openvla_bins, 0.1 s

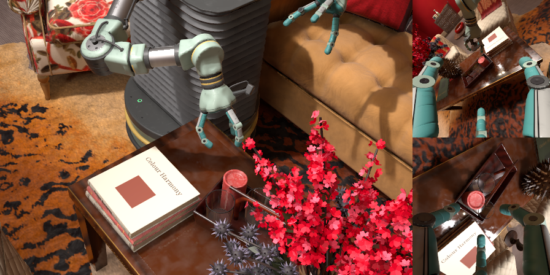R 54 3 1436, 24 91 35, -39 42 -82, 80, tips 0 -52 147, 40 23 147, -40 23 147. L 292 -301 1526, -60 79 -14, -67 -41 62, 142, tips 0 82 147, 71 -41 147, -71 -41 147. Camera 1690, 4 -70 -72

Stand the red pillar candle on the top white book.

132 141 134 130 126 133 162 128 128 128 128 128 128 128 128 128 128 128 128 128 128 128 255 128 128 128 128 128 128 128 128 128
